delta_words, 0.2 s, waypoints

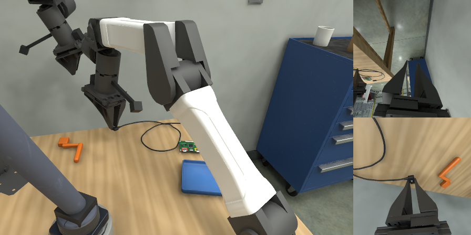R -152 374 555, -18 98 3, -61 -8 -79, 13. L -325 302 761, 36 91 20, -5 -19 98, 23. Camera 421, 3 52 85, 100 -6 0

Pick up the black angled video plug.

R right 13 up 8 near 3 tipnear 3 cw 12 close 10 L right 0 tipaway 0
